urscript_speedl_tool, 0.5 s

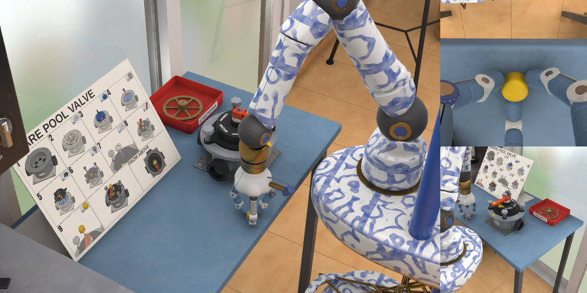R 75 1179 1152, 0 100 0, -87 1 -49, 24, tips 0 -19 147, 18 11 147, -17 10 147. Base. Camera 1195, 0 64 76, 100 0 0

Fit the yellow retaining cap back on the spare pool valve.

speedl(in_tool([-0.006, -0.002, -0.058, 0.00, 0.00, 0.00]), a=5)
rq_move(246)
set_thumb([0.000, 0.024, -0.012])
set_index([-0.028, -0.016, -0.017])
set_middle([0.024, -0.016, -0.015])
set_base([0.000, 0.000, 0.000])
